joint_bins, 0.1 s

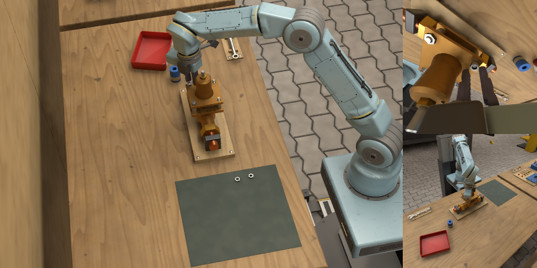R joints 43 35 20 72 -39 96 -97, 542 -289 160, -7 6 -100, 70 -70 -9, 16. Torso joints 427. Base. Camera 692 1013 1480, -8 -64 -77, -98 18 -5

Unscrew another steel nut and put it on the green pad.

126 129 128 126 128 129 130 54 128 128 128 128
